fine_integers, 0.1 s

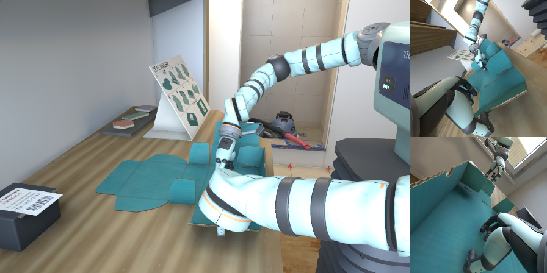R 479 -11 1, 0 0 -100, 37 93 1, 27, tips 13 12 91, 13 67 91, 5 36 62. L 482 246 45, 9 -28 -95, -28 91 -30, 24, tips 14 -14 90, 13 -66 91, 5 -36 63. Base. Camera 446 764 416, 11 -93 -35, -99 -12 0
47859,-1078,61,5922,30814,91,2654,1339,1233,9052,1322,6651,9115,508,3644,6210,48202,24623,4504,-4487,30250,-4612,2406,1403,-1423,8970,1325,-6551,9097,509,-3628,6264,0,0,0

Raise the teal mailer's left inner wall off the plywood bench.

47828,-1043,-1109,5920,30869,38,2739,1639,1525,9154,1222,7344,9412,559,3673,6154,48068,23342,4839,-4591,30266,-4768,2197,1841,-1602,8881,1378,-6488,9172,505,-3655,6258,-5,7,1
